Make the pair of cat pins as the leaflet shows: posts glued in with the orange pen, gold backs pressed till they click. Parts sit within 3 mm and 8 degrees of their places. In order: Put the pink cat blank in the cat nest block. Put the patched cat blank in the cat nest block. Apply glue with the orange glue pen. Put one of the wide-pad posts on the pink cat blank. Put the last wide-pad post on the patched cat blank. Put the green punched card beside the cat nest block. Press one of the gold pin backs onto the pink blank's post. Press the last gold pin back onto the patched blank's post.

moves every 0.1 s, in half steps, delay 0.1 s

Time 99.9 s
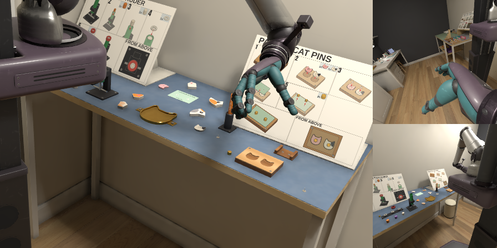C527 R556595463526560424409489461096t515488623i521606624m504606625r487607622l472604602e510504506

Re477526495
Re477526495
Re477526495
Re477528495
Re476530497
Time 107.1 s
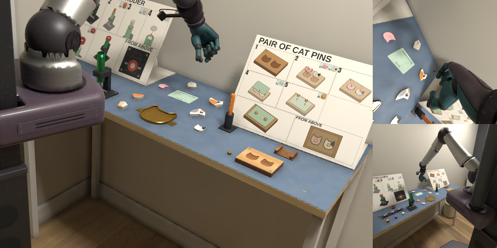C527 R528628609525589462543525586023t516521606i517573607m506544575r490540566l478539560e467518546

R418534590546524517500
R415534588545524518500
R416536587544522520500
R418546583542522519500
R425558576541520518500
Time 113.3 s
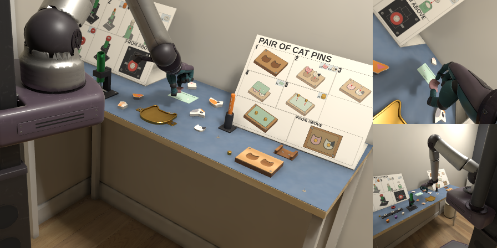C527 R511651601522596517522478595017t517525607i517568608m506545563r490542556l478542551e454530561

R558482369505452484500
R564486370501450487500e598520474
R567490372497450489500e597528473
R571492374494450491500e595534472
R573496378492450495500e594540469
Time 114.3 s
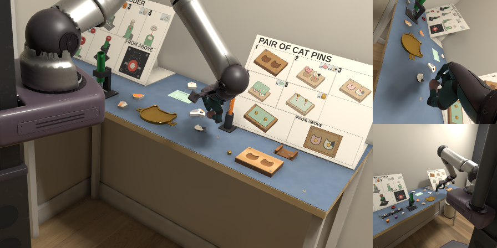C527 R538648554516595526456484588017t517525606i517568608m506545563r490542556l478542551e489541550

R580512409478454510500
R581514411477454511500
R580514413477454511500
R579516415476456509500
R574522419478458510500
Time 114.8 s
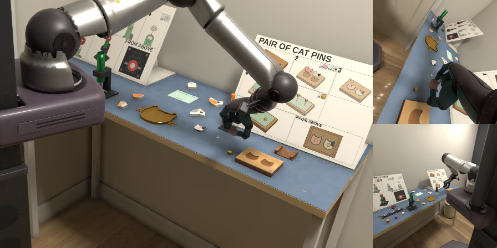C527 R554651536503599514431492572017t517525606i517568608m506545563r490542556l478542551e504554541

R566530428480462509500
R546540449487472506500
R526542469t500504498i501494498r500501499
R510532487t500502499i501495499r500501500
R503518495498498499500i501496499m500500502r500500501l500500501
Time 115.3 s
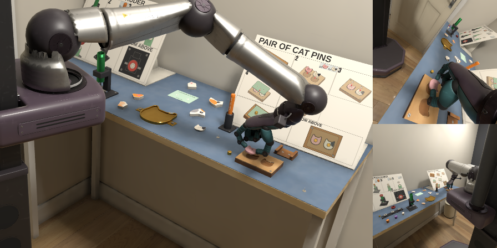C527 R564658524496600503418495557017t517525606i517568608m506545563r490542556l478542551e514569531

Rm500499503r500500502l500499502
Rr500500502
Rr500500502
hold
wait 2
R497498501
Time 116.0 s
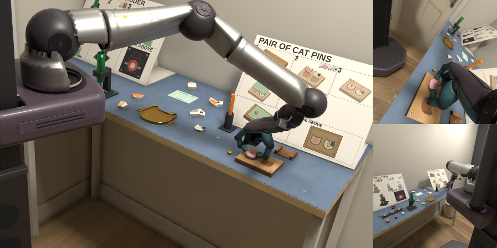C527 R564660524496600503417495556016t517525607i518568608m506544566r490542559l478541553e515571530

hold
R496498502
hold
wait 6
R503502499498498503500
R506506501497496508500
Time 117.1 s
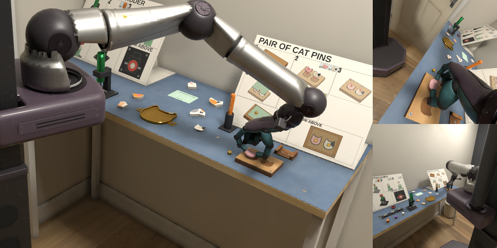C527 R564660525496600503417495556016t517525607i518568608m506544566r490542559l478541553e515571530

R508512503497496508500
R505516503t499501499i500497499m500500501
R502514501498498503500t500501500i500499500
Rt500499500i500501500m500500499
Rt500496500i500503500m500500499
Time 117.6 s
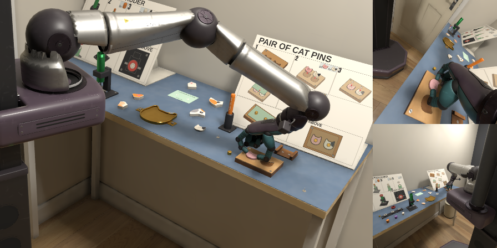C527 R565662525492600501417493555016t517525607i517568608m506544566r490542559l478541553e517575527

Rt500495500i500505500
hold
Rt500496501
hold
Rt499496502
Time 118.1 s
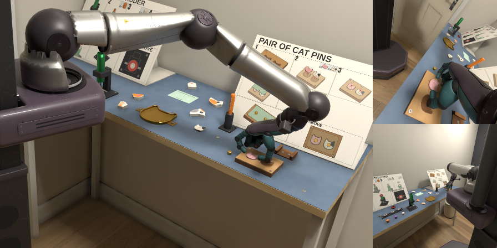C527 R565662525492600501416493554023t517521606i517573608m506544565r490542559l478541553e517576527

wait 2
R498482499
R496462502500504500500t500497501
R485452512500516500500i500501500m500500501
R474452524501530498500t500502499i499500499m500500504r500500502l501499502
R463468533501540498500m500500506l501498503
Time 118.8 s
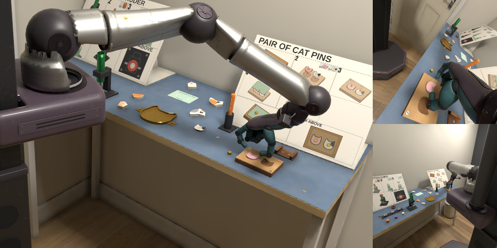C527 R564657526492600501419493558026t517518607i517573608m506544566r490542559l478541553e516572529

R457482539499546497500m500500506l501498503
R456492541498550499500m500500504r500500502l501499503
R455496543498552499500m500500503l500500502e458458549
R453496542500552500500r500500502
R453498542498552499500r500500502l500500501
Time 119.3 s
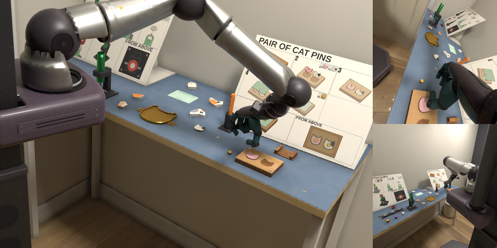C527 R557654534494600502441494581023t516520606i517573607m506544574r490542562l479539558e509561538

R453496542499552497500l500500502
R455498543499552497500
R455498543499552497500r500499501
R455498543498552499500
R453498542500552500500r500499501
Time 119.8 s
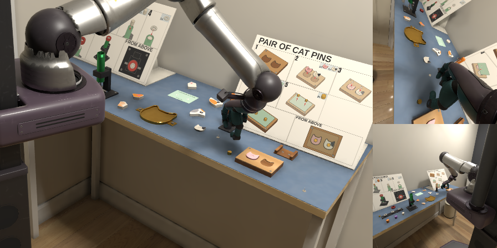C527 R548654543497600504473496596023t516520606i517573607m506544574r490541565l478539560e499552546

R453498542500552500500r500499501
R455496543499552497500
R455496543499552497500
R455498543499552497500e428464533
R453498542499552497500e426468532
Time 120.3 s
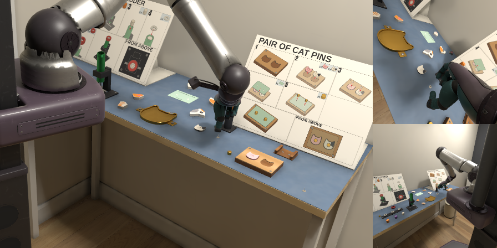C527 R539654552499600504508496600023t516520606i517573607m506544574r490540566l478539560e488544552

R454498540498552499500
R454500540498552499500
R457508539498548499500
R462522535499544497500
R474534524501530498500
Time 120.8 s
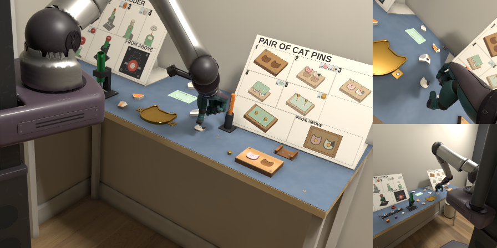C527 R531654560501600503542497591023t516520606i517573607m506544574r490540566l478539560e473537558

R483540513501518498500
R493532503
hold
hold
R499500497500500500500
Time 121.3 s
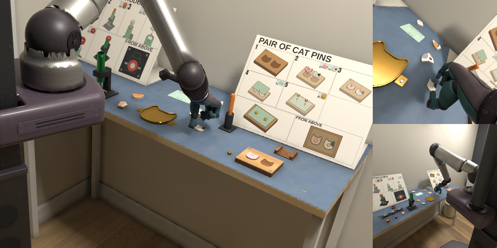C527 R528660563502600503551496586023t516520606i517573607m506544574r490540566l478539560e469540561

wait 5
R502500497
hold
hold
hold
R499498497
hold
hold
hold
hold
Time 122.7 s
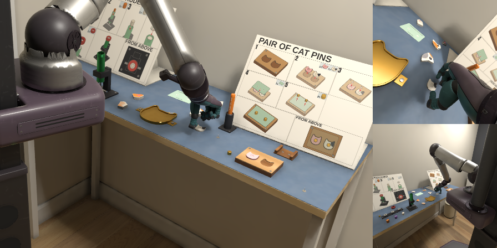C527 R528660562502600503551497586023t516520606i517573607m506544574r490540566l478539560e470541561

hold
R502512497500498500500t500502500i500499500e503518507
R504526498t500504499i500496499m500500498r500500499l501501498e507532511
R504536498t500501500i500499500m500499500r500500501l501501500
R504536498500498500500t500503499i500497499m500500499r500500499l500500499
R502526497t500499500i500499500m500500501r500500501l500500501
Rt500502500i500497500m500500499r500500499l500500499
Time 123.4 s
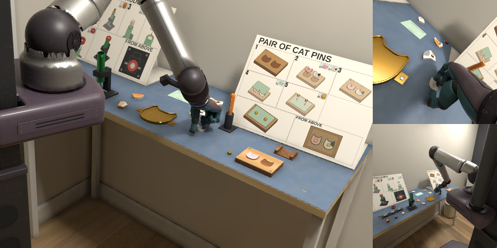C527 R529665562502600503551497586019t516523606i517571607m506543573r490540566l479539559e471545563

Rt500499501i500500501m500500501r500500501l500500501
Rt500502501i500498500m500500499r500500499l500500499
Rt501505500i501495499m500500497r500500497l500500497
Rl501500497
Ri500497499m500500497r500500497l501501497
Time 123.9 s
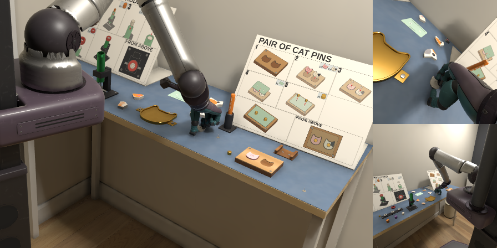C527 R529666562502600502550497586016t517525605i517567607m506543572r490540565l478539558e472547563

R499498502t500499501i499504501m500500504r500500502l500500502
R499496502t500499502i500501501m500500504r500500504l500500504
R499494502t500501501i500497500m500500502r500500502l500500503
R498496499t501504500i501494499m500500497r500501498l500501498
Rt501506498i501494498r500500497l501500497
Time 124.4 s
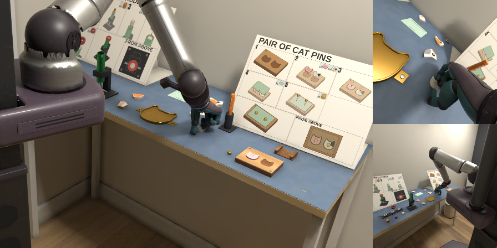C527 R529666562502600502550497586014t517526606i518566607m506543574r490540566l479539559e471546563

Rt501506498i501494498m500500497r500500497l501500497
Rm500500497r500500497l501501498
Rm500500497l500500498
Rm500500497r500500497l500500498
Rt499505498i501493497m500500497l500500498
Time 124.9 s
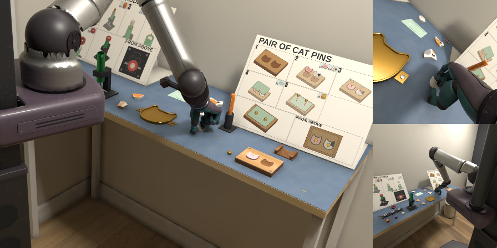C527 R529666562502600503550497586012t518528606i518565608m506543568r490540561l479540555e471546563

Rm500500497r500501497l500501498
hold
R499496497m500501498l500501498
R500480496r499501499
R506462490
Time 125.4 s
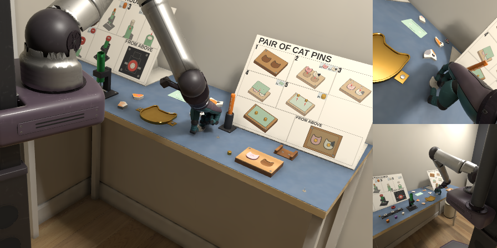C527 R529666563502600503550497586012t518528606i517565608m506544564r491541557l479541552e471546563

R528448470502502497500
R553444446503502495500m500501499r500501499e529472473
R575450422504504493500e551486468
R588458407504504493500e568500462
R597468400504504493500e580508458
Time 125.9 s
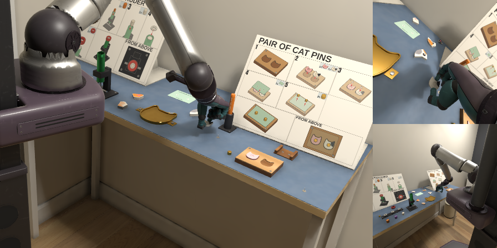C527 R536657556504600504551495586012t517528607i517565608m506545563r490542556l478541551e474541559

R599474397503504495500e586516452
R602482396501504498500e588522449
R602490396499506502500e589530444
R603498394498506503500e585534442
R602506396497506505500e586544438
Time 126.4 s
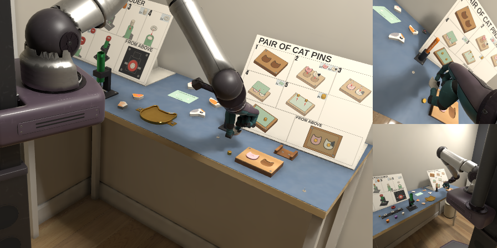C527 R555652537507600505553492584012t517528607i517565608m506545563r490542556l478541551e491544550

R595516404496504507500
R583528415496504507500
R557538442
R531540465
R511530486
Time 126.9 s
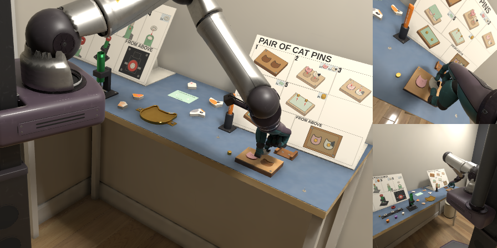C527 R573656519502600503556497583012t517528607i517565608m506545563r490542556l478541551e506553538

R503516495500500500500
hold
hold
hold
hold
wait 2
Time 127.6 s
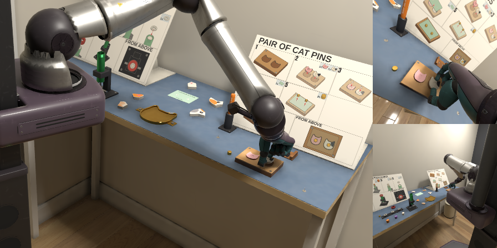C527 R575660517502600502556497583012t517528607i517565608m506545563r490542556l478541551e508556536

hold
R497498501
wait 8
R499500497502498504500
R499500497503496507500
R502502497505494510500
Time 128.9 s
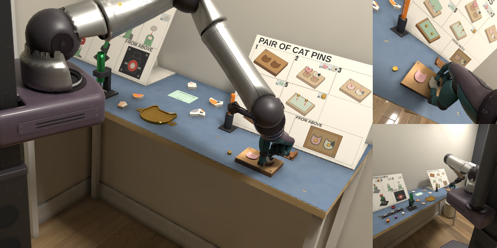C527 R575660518501600503556497583012t517528607i517565608m506545563r490542556l478541551e508556536

R502502497505492510500
R502502497507492511500
R502502497507492511500
R501506498505494510500
R500512500t499504499i501494498
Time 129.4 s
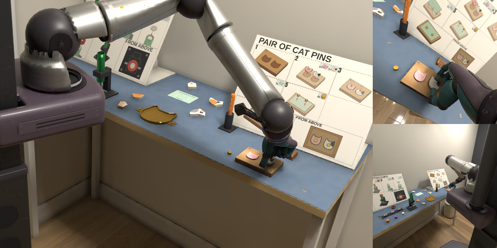C527 R575661517493600507552498586012t517528607i517565608m506545563r490542556l478541551e511558532

R498512499t500501499i501498499
Rt500499500i500501500
Rt500496501i499504500
Rt500495502i499504500
Rt500495501
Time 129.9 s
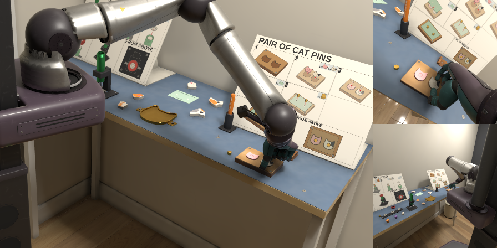C527 R575662517491599507551498586014t517527606i517567608m506545563r490542556l478541551e513560531

Rt500496500
Rt500496500i500501500
hold
hold
Rt499498501
Rt499498501
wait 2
R499482497
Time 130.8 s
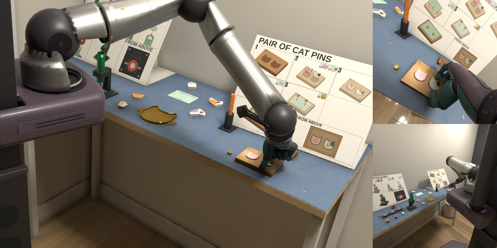C527 R575662517491599507551498586020t517523606i517570608m506545563r490542556l478541551e513560531

R498462499
R497432505499498497500m500500501r500500501l500500501
R493410512498498496500t500501500m500499505r500500503l500500503e469444523
R485394528496496491500t500502500m500498507r500499503l500499503e452430536
R477392545495494485500t501504500i500498500m500499510r500498509l501498508e434424549
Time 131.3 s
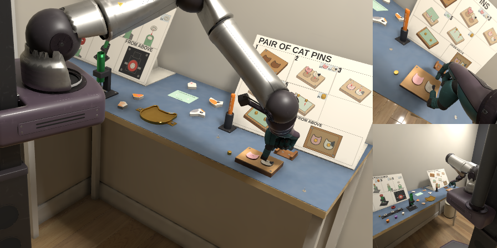C527 R575652518492600507550498586020t516522607i517570608m506544566r490542558l478541553e510554532

R465400568490490478500t500502499i500497499r500498507l501498506
R455412588487486471500t500503500i500498500
R447426604485484467500t500501499i500498499m500500501
R444438613485484463500t500501500i500500501
R441452618484482462500i500498499e365454574
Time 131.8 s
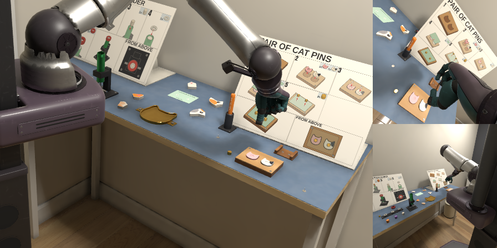C527 R568634533509600500543496590015t517526606i517567607m506544574r490540566l479539559e494539544

R439464622482482461500i500501500
R437478624482482461500
R437490624482482461500
R443504615483484463500e376514555
R448516602485486467500e390532552
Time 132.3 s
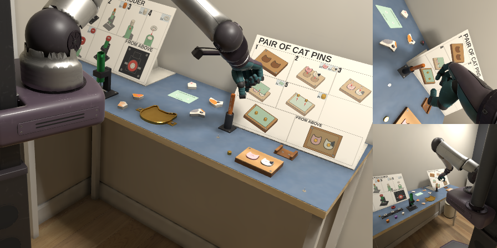C527 R558629557536593491531498595015t517526606i517568607m506544574r490540566l479539559e467532557

R463528571489490477500
R477534540
R491526515
R498516503499498497500
hold
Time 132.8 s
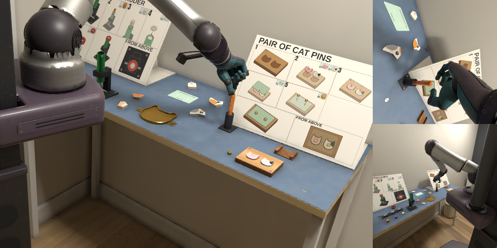C527 R553634569548587487525500597015t517526606i517568607m506544574r490540566l479539559e453538565

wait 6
R500500496
hold
hold
R500498496
hold
hold
R501512498t500501500i500499500
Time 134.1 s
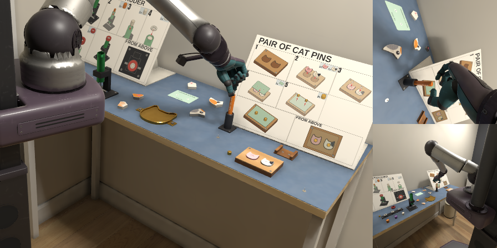C527 R553634569548587487525500597015t517526606i517568607m506544574r490540566l479539559e453539566

R504526498t501504499i501496499m500500499r500500499l500500499
R503536499t500502500i500499500m500500501r500500501l500500501
R502534497t501505499i501496499m500500498r500500499l500500499
R499524497t501500500i500499500m500500501r500500501l500500501
Rt500503499i500496499m500500498r500500498l500500498
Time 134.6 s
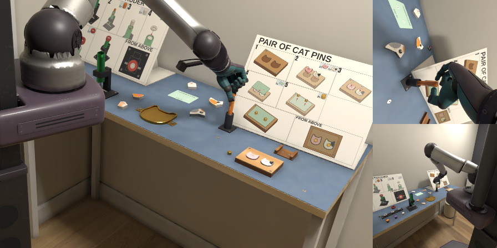C527 R553639569548587487525500597009t517530606i518565607m506543573r490540565l479539559e455542567

Rt499498501i499501501m500500501r500500501l500500501
Rt500503501i500496501
Rt500503501
Ri500495500
Rt500503500i501495500
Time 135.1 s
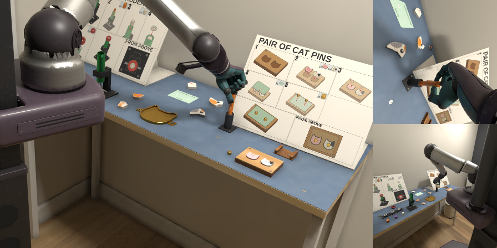C527 R553640569548587487525500597005t517533607i518561608m506543574r490540566l478539560e455543567

Rt500501500i500499500
Rt500502498i500497498r500500499l501500499
Rt501505496i501494496m500500497r500500497l501500497
Rt501508495i502492495
Rm500500497r500500497l501500497
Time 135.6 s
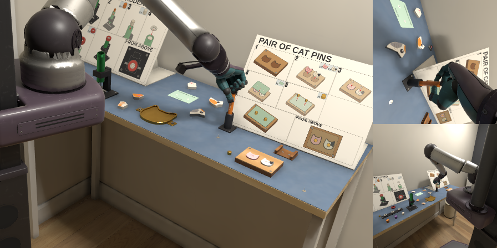C527 R553640569548587487525500597002t518534605i518558607m506543572r490540564l479539558e455543567

Rt501508497i502492497m500500497r500500497l501500497
Rm500500497r500500497
Rm500500497r500500497l500500498
Rm500500497r500500497l500500498
hold
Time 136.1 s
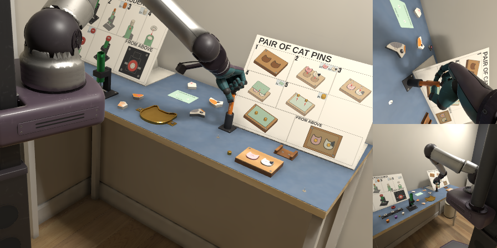C527 R553640569549587488525500597002t518534606i520558608m506543568r490540560l479539554e455544567

Ri500491495m500500497r500501498l500501498
R499496497
R499478497
R500456496i502492496m500501498r499501499l500501499
R504424490500502500500e483446478
